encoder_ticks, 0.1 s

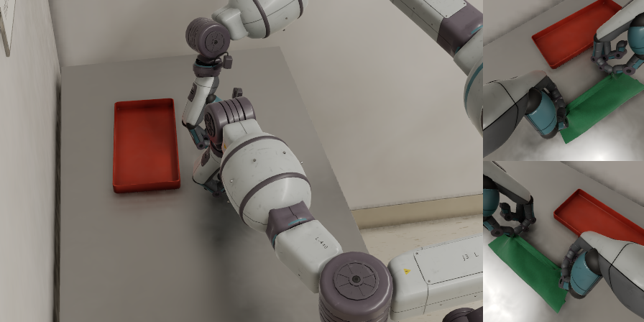R joints -16 119 38 94 121 -64 10, 693 -410 23, -53 14 -84, 84 24 -49, 0, tips 24 51 133, 29 67 136, 9 56 78. L joints 117 9 -77 86 80 -86 70, 690 -238 23, -53 -15 -84, -84 22 49, 0, tips 24 -49 133, 28 -67 135, 9 -55 79. Torso joints 310. Base. Camera 873 1093 1135, -11 -78 -61, -99 15 -1
1871,3407,2479,3116,3427,1322,2165,0,24,51,133,29,67,136,9,56,78,3379,2152,1173,3030,2960,1071,2844,0,24,-49,133,28,-67,135,9,-55,79,310,0,0,2048

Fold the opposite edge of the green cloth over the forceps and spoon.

1872,3407,2480,3115,3428,1320,2165,0,26,61,128,30,57,130,9,56,78,3380,2151,1174,3030,2961,1069,2844,0,26,-58,128,29,-58,130,9,-55,79,310,0,0,2048
